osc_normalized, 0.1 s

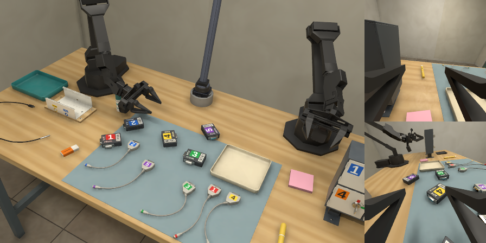R 249 -115 97, 13 95 -28, 99 -14 -4, 66. L 323 458 186, 98 -16 -15, -16 -99 6, 66. Camera 1156 304 828, -74 -25 -62, -35 94 4

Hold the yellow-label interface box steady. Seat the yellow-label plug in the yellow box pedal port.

[0.015, 0.048, 0.034, -0.003, -0.023, 0.032, -1.00, 0.080, -0.065, 0.001, 0.008, 0.084, -0.029, -1.00]
